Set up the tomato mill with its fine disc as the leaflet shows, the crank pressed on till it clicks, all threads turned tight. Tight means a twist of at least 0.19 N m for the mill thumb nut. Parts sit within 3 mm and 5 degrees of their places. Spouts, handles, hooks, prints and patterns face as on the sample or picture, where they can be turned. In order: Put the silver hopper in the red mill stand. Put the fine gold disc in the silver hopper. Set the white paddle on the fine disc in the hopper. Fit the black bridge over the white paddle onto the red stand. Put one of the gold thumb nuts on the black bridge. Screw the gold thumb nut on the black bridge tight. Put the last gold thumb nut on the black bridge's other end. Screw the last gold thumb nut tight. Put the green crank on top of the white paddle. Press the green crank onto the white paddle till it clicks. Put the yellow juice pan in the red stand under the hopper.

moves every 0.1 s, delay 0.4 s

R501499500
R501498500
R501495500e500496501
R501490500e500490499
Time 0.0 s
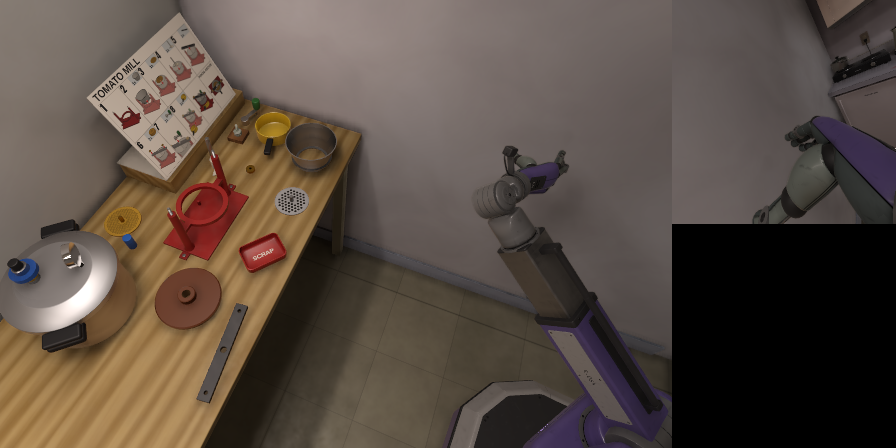C557 R622684419521532592598495480093t515490622i521603619m504605623r487605619l472601598e599686362

R502484500e500484500
R502479500e500480500
R502474500e500474500
R501471500e500471500
R501468500e500469500
R501470500e499472501
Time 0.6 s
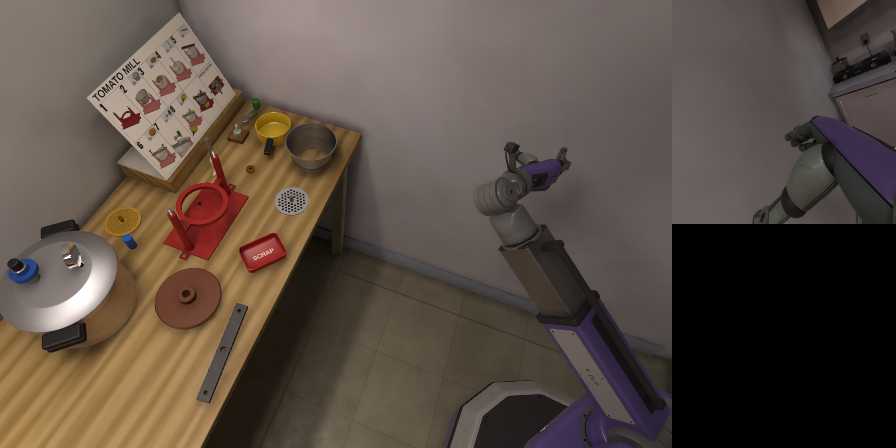C557 R621680419521532592598494480093t515490622i521603619m504605623r487605619l472601598e599683362

R501474500e500474499
R501478500e500478500
R501477500e500478500
R501479500e500479500
R502476499e500477500
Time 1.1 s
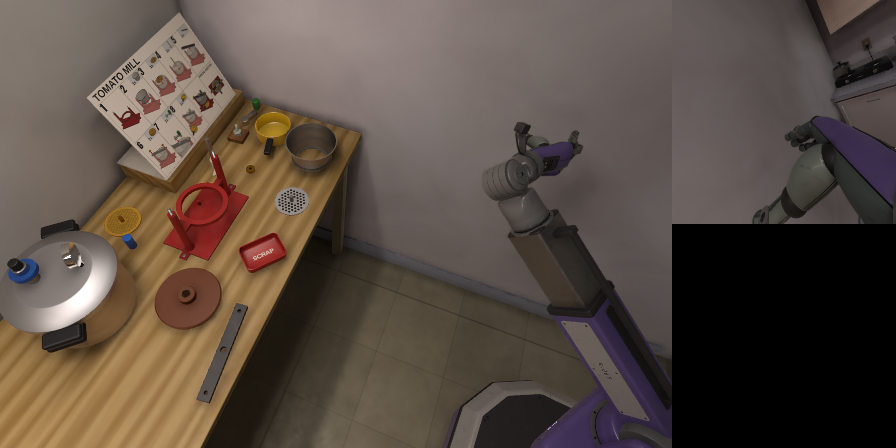C557 R622667419521532592598495480093t515490622i521603619m504605623r487605619l472601598e599669362

R502474499e500475500
R502473500e500474500
R501474500e500475501
R501475500e500475500
R501475500e500475500
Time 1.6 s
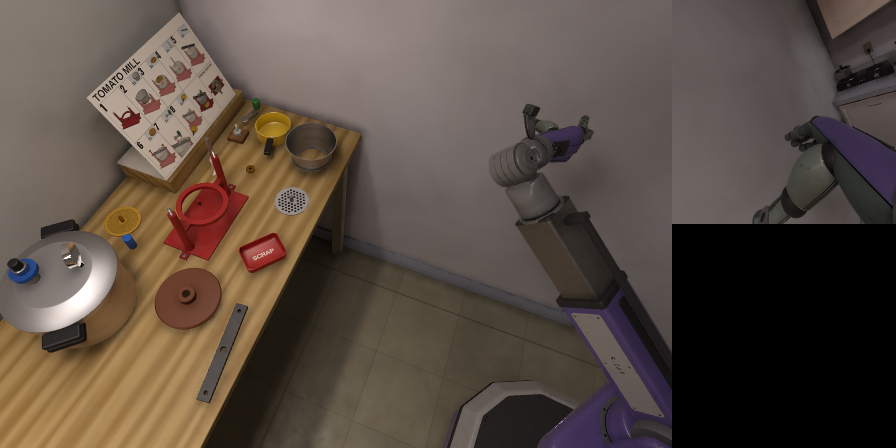C557 R621656419521532592598494480093t515490622i521603619m504605623r487605619l472601598e599658362

R501474500e500474500
R501473500e500473500
R502473500e500474500
R502474500e500475500
R502474500e500475500
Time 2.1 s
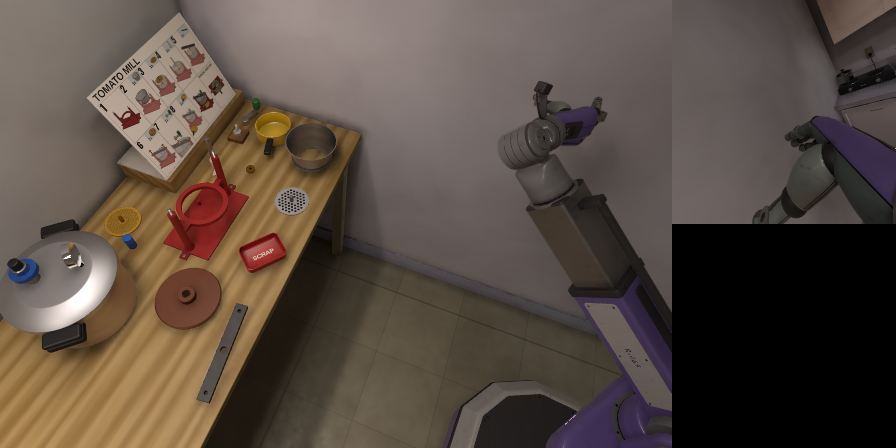C557 R622644419521532592598494480093t515490622i521603619m504605623r487605619l472601598e599646362

R501473500e499474500
R501475500e499476500
R501480500e500480500
R502485500e500485499
R502490500
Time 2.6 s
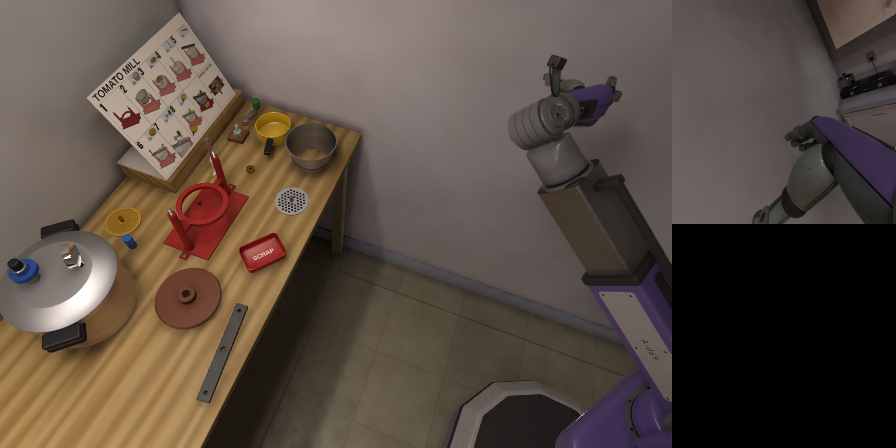C557 R622631419521532592598494480093t515490622i521603619m504605623r487605619l472601598e599633362

hold
hold
hold
hold
B501500500
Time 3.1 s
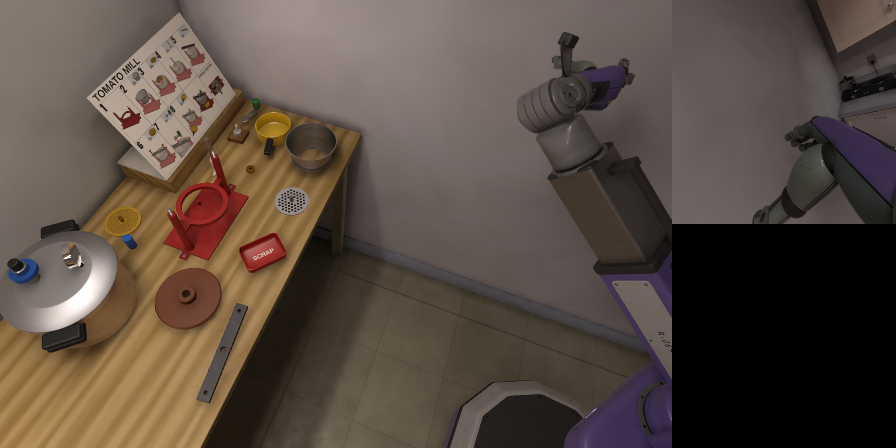C557 R622623419521532592598494480093t515490622i521603619m504605623r487605619l472601598e599625362

B507500500
B518499500
B530499500
R499501503 B540498500
B547498500
B554498500
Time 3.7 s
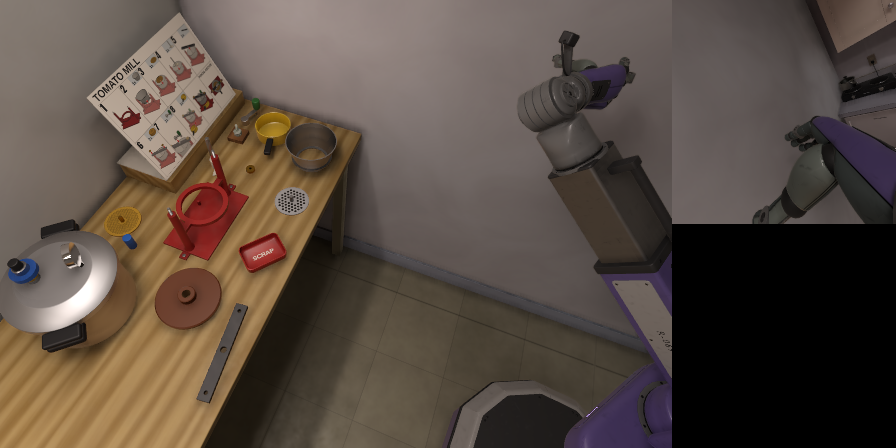C557 R621622419521532592598495480093t515490622i521603619m504605623r487605619l472601598e598624363

B559498500
B562498500
B562497500
B560497500
B554498500
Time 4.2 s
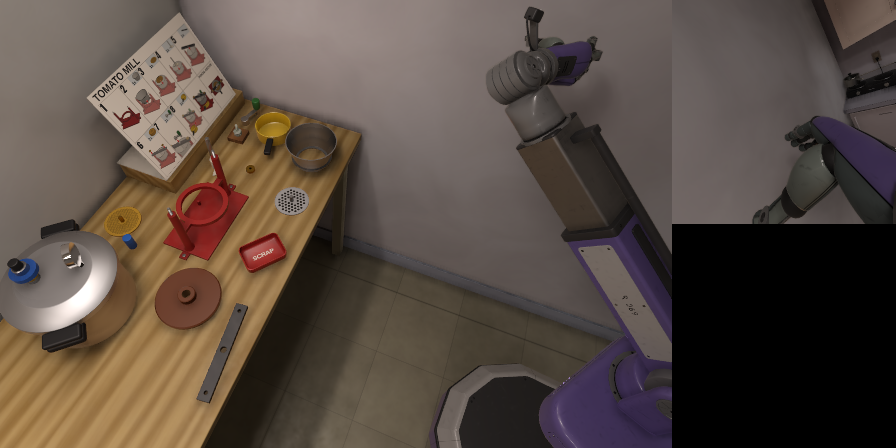C557 R611622437521532592598495480093t515490622i521603619m504605623r487605619l472602598e588625381

B548498499
B539499499
B529499500
B517499500
hold
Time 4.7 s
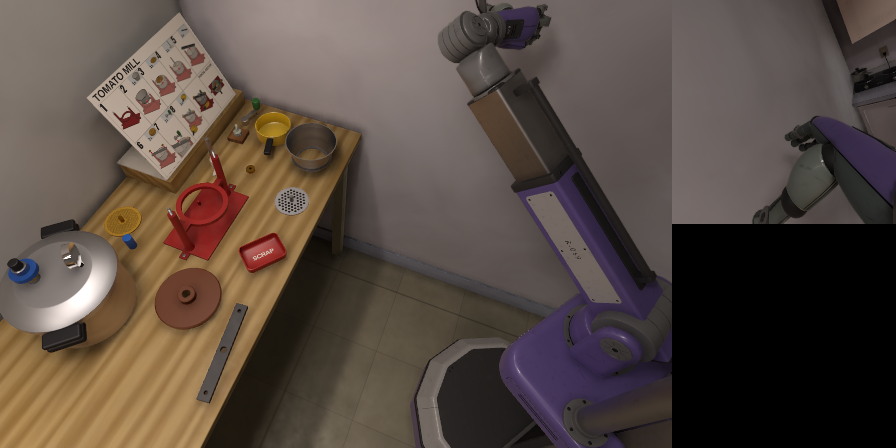C557 R595622465521532592598494480093t515490622i521603619m504605623r487605619l472602598e572624407

hold
hold
hold
hold
hold
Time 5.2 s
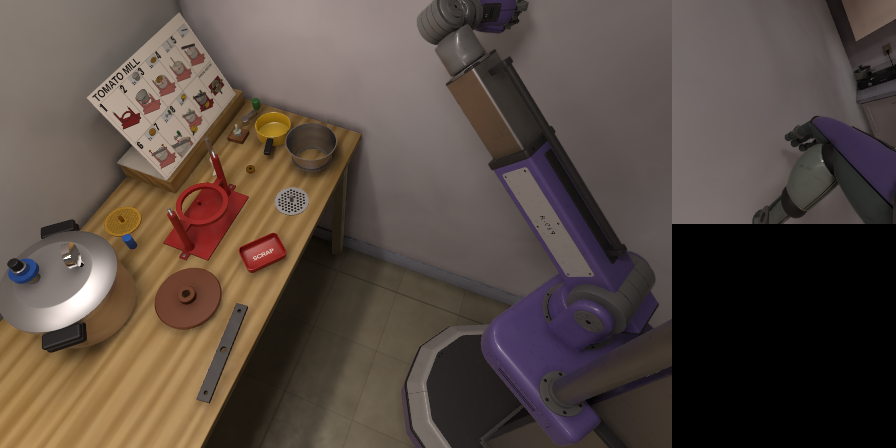C557 R589622476521532592598494480093t515490622i521603619m504605623r487605619l472602598e566624418

hold
R496506499498496499500t500502500i500498501m500498500r500498500l500498501
R491514499495491498500t500506500i500495502m500494500r500494500l500496502
R484523498493486497500t500509500i500492502m500491500r500491500l500494503
R481528498492484496500t500510500i500491503m500489500r500490500l500494503
R479531497491482495500t500510500i500491502m500489500r500490500
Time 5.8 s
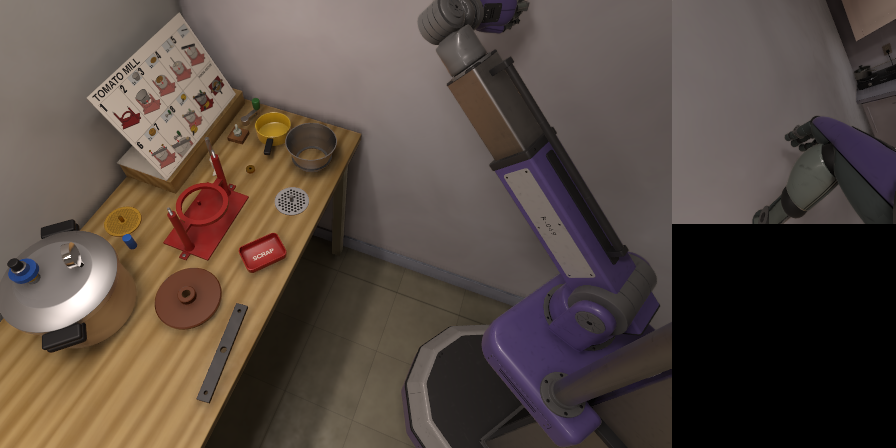C557 R589622475521532592598494480093t515490622i521603619m504605623r487605619l472602598e566624418

R479531498491481494500t500511500i500493502m500489500r500490500l500495502
R479531498491481494500t500510500i500492501m500489500r500489500l501494503
R478531498491481493500t500509500i500491501m500489500r500489500l501494502
R478531498492482493500t500506500i500490500m500489500r500489500l500494502
R478530498493481493500t500505500i500490500m500489500r500489500l500493502
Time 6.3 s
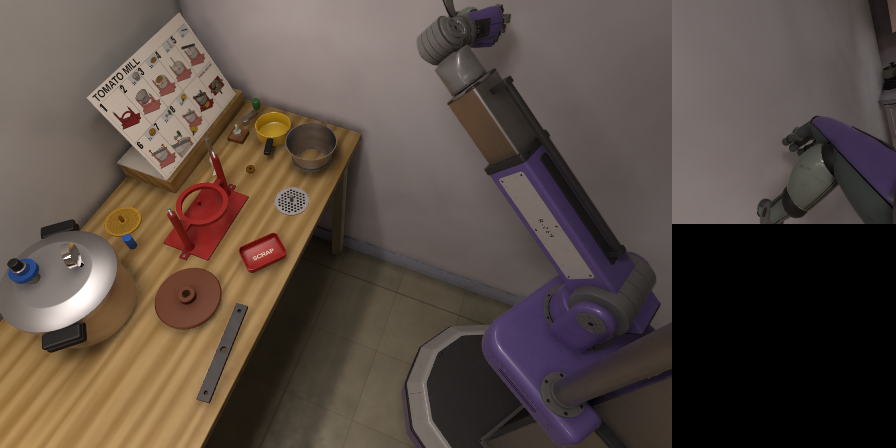C557 R581633475503542591599488502075t515502622i521593622m504592623r488593620l472594602e567632412

R478530499493481492500t500505500i500492500r500489500l500493502
R478531499493481492500t500506500i500492500m500495500r500495500l500493502
R478531499494482491500t500507500i500494500m500496500r500497500l500492501
R478531499495482491500t500507500i500495500l500490501
R478530499496481491500t500498500i500496500l500495501
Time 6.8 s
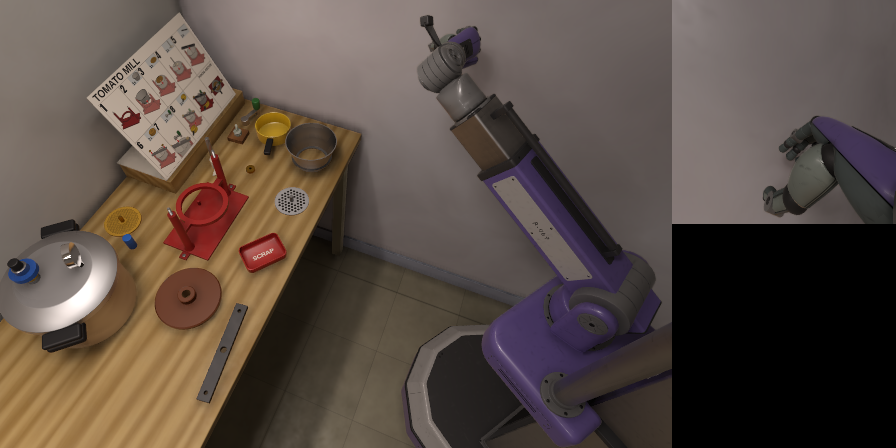C557 R569649474482554582592479534047t515515622i521578623m504575623r488576620l472585606e570642407

R478530499496481491500t501510497i500492499m500496499l500496500
R478530498496482490500t500502500i500499500m500500499
R477531499497482490500t500502500i500501500m500500499
R477531499498481490500t499500501i500503500m500502501
R477532499498481490500m500501501
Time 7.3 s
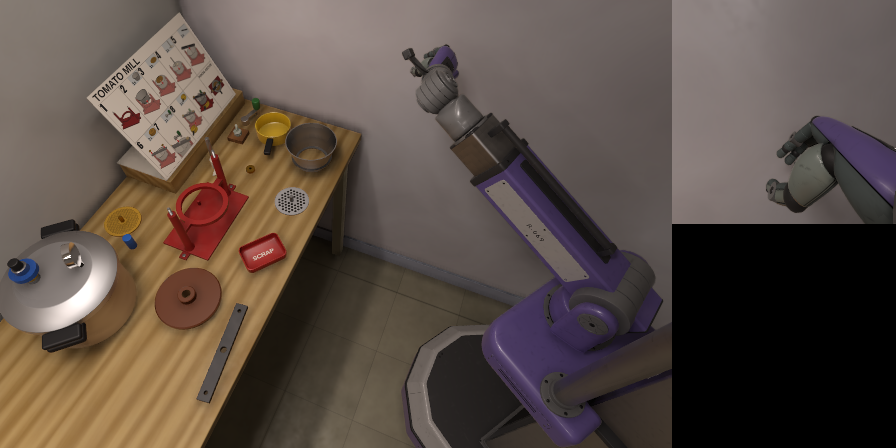C557 R556665473468566568573471562031t515523622i521569623m504568623r488569620l472572608e571653405

R477531499499481490500
R477531499500482490500
R477531499501481490500
R476531498501481490500
R476531498501481490500
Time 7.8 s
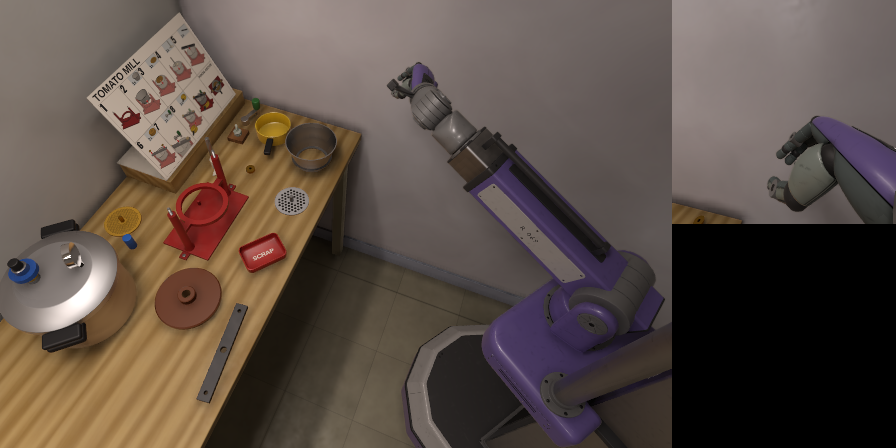C557 R545680472461575554545464582026t515527622i521567623m504568623r488569620l472570607e572663406

R476531498502482490500
R477530499503482490500
R477531499504482490500
R476532499504481491500
R476531498504481491500
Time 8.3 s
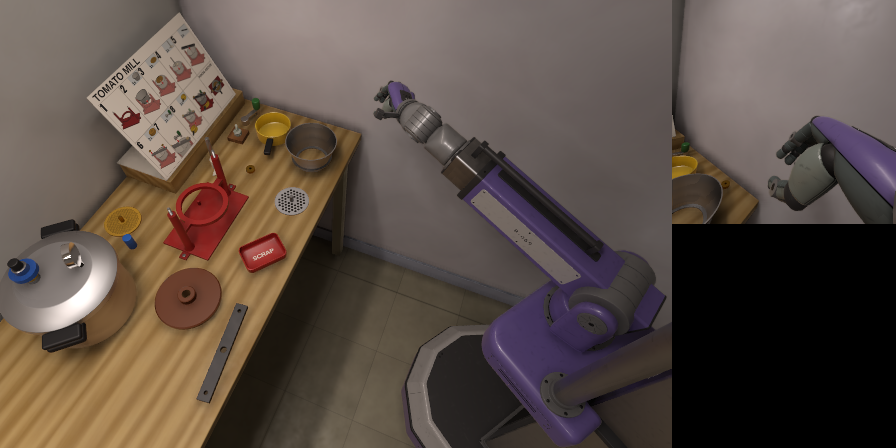C557 R532696471460581543512458590026t515527622i521568623m504568623r488569620l472570607e570674408

R476531498505481491500
R476531498506482492500
R476532498507482492500
R476532498507481493500
R477532498507481493500
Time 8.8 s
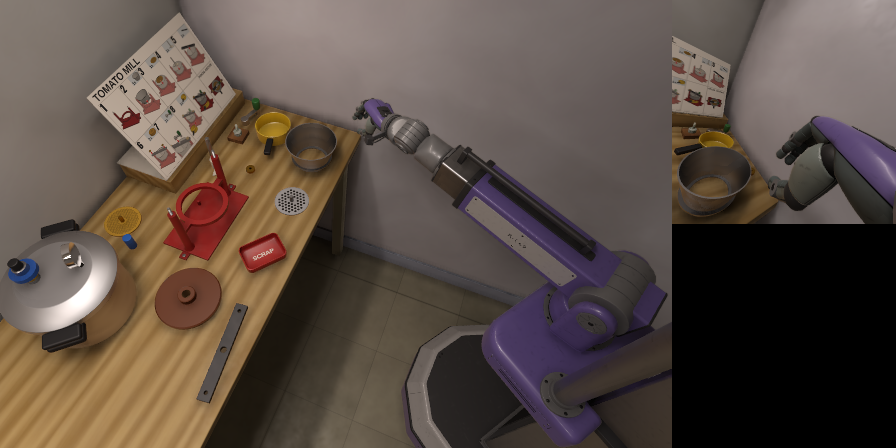C557 R520712471462585536477454586026t515527622i521568623m504568623r488569620l472570607e567685413

R479530499506483494500
R485528499505488495500
R490525500503492497500
R496517500502496499500
R499507500
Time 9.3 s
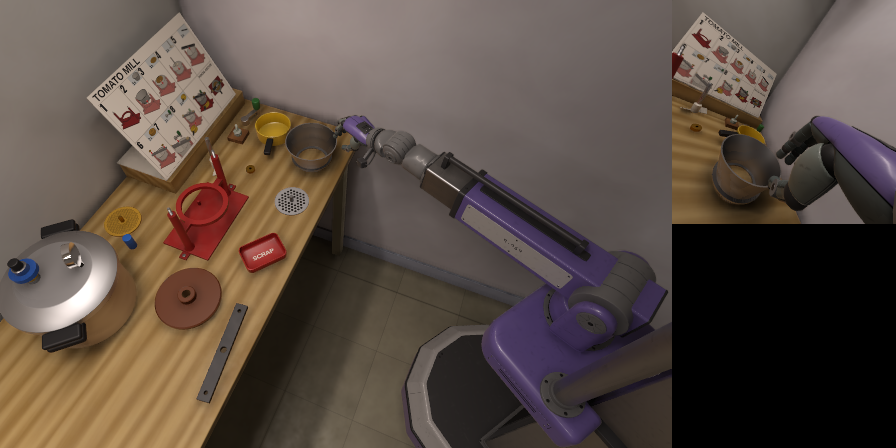C557 R509726470463587534450451571026t515527622i521568623m504568623r488569620l472570607e562698418

R501501499500499500500
hold
hold
hold
hold
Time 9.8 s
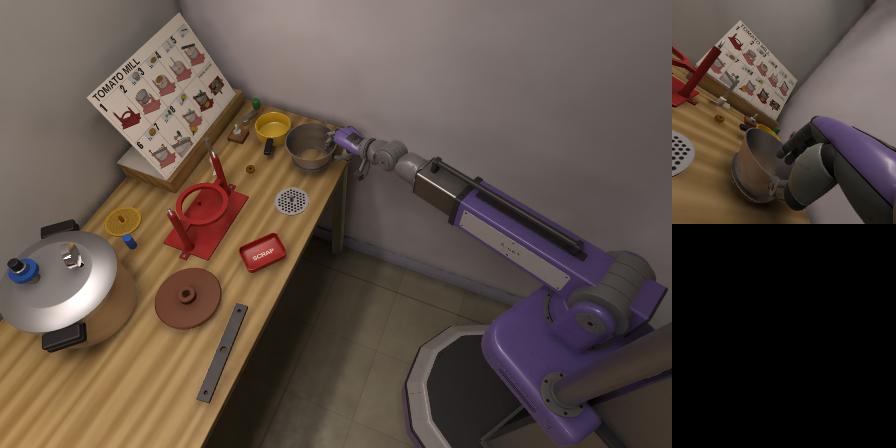C557 R503738470463586534436450559026t515527622i521568623m504568623r488569620l472570607e560706421

hold
R502498500
hold
R502498500
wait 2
R499509504
R496518507
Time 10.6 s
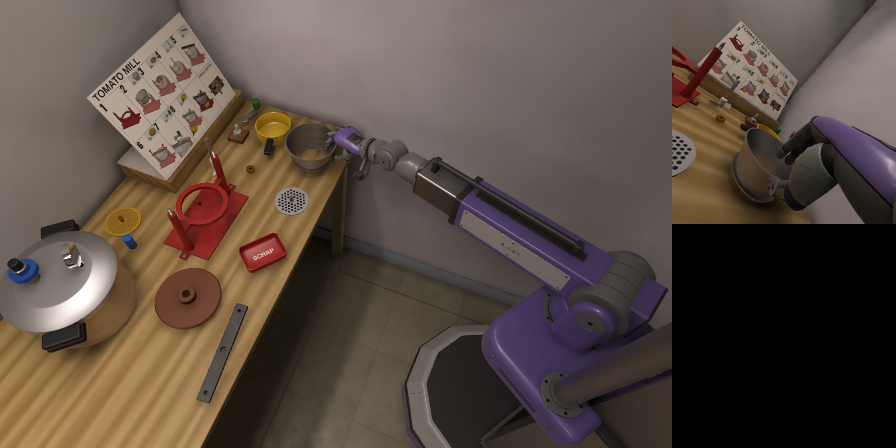C557 R504738469463587534436450558026t515527622i521568623m504568623r488569620l472570607e560706421

R492525510
R491524509t500502500i500499500m500498500r500497500l500497500
R492520508t500505500i500496500m500495500r500494500l500494500
R495514505t500505500i500496500m500495500r500494500l500494500
R498507503t500505500i500495500m500495500r500494500l500495500
R500502501t500505500i500495499m500495500r500494500l500496500
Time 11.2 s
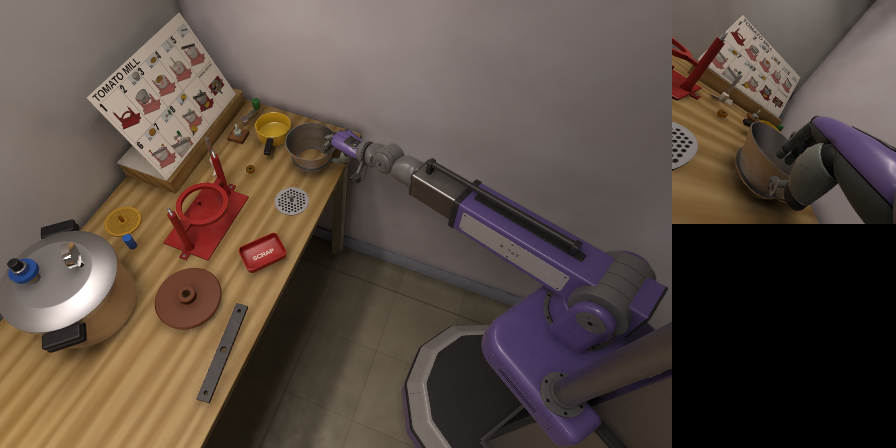C557 R501745472463587534436450558026t515527622i521568623m504568623r488569620l472570607e558711424

Rt500504500i500495499m500495500r500494500l500501500
Rt500504500m500494500r500494500
Rt500504500i500499500m500494500r500494500
Rt500504500m500494500r500499499l500501500
Rt500505500m500495500
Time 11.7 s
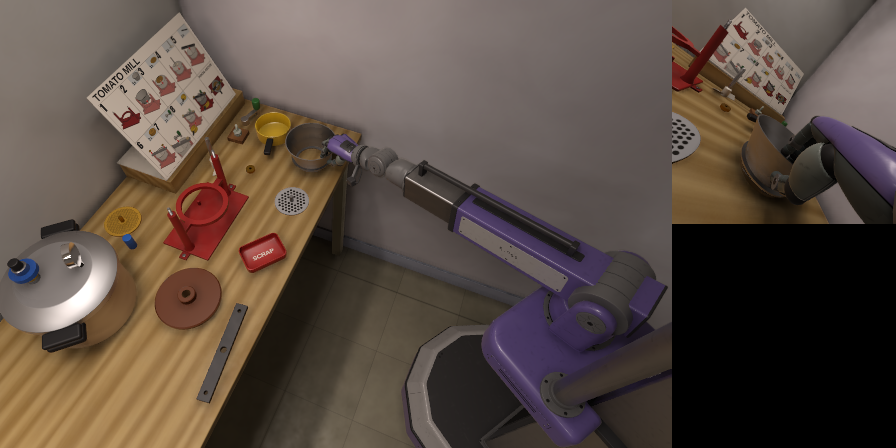C557 R499750474463587534436450558011t515535622i521561622m504560623r488559620l472564608e556717426

Rt500500499i500497500m500499500
Rt500499500i500495499m500499499
hold
Rt500501500i500499500m500497499l500501500
Rt502519492i499491497m500493497r500498499l501500500
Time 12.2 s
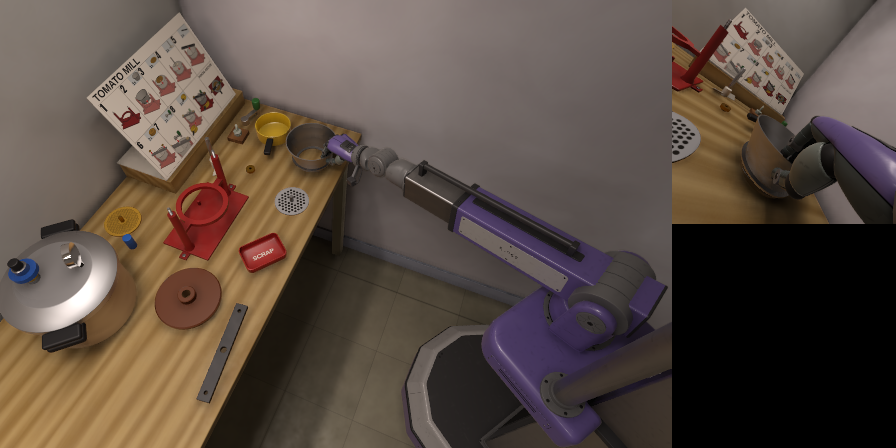C557 R499750474463587534436450558002t515539623i521559622m504554624r487557620l472566608e556717426

Rt505534480i499482493m501488494r501495498l500499500
Rt508542469i498476488m502485491r501494498
Rt508540471m502484491l500498500
Rt507539472i502477489
Rl500498500
Rt504538472
hold
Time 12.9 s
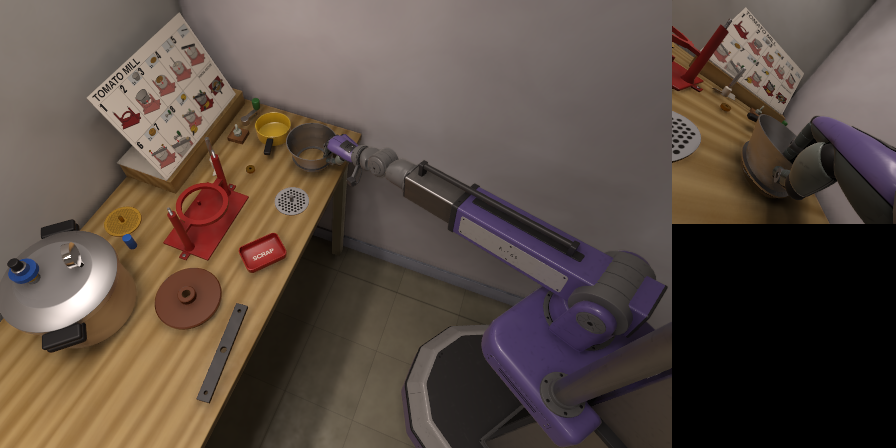C557 R499750474464587534436450558000t515542621i517554620m503552623r488555619l473566608e556717426

hold
R501497500
R501494500
R501484500t503538473i499475488l500499500
R502474499
R502468499
